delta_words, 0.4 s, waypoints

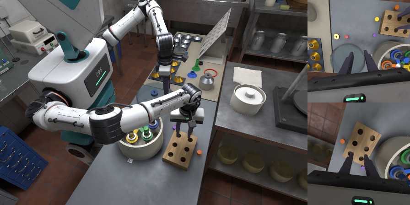R 108 685 429, -1 100 0, -99 -1 13, 39. L 43 605 645, 5 100 -1, -16 0 -99, 39. Base. Camera 1654, -3 73 68, 100 4 0

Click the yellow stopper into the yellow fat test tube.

R right 54 down 48 away 69 cw 16 tipright 1 L right 39 down 46 away 85 ccw 18 tipleft 3 B500500500
